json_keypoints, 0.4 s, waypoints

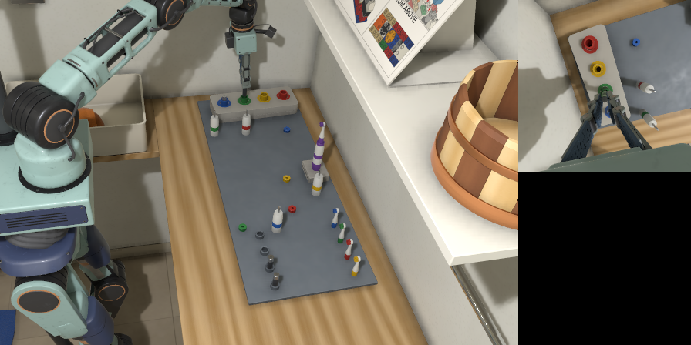R 551 465 127, 9 0 -100, 1 -100 0, 13. Base. Camera 204 -951 1132, 20 69 -69, 97 -22 6
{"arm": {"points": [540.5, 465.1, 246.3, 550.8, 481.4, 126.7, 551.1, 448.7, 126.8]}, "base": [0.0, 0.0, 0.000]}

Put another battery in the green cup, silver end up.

{"arm": {"points": [540.0, 464.7, 237.3, 550.4, 479.1, 117.7, 550.7, 450.2, 117.7]}, "base": [-0.2, 0.0, 0.000]}
